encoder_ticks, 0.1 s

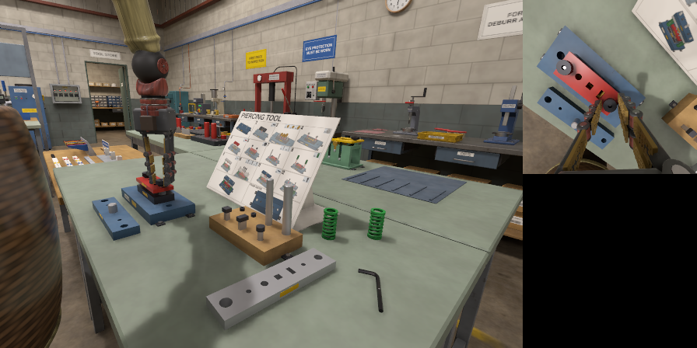R joints -10 17 47 99 0 18 163, 481 83 978, 1 0 -100, 47 -88 0, 33. Torso joints 428. Base. Camera 57 -518 1178, 81 53 -26, 55 -83 2
1930,2236,2577,3171,2044,2248,3900,33,428,0,0,2048

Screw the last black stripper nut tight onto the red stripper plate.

1930,2237,2578,3171,2043,2247,3832,41,428,0,0,2048
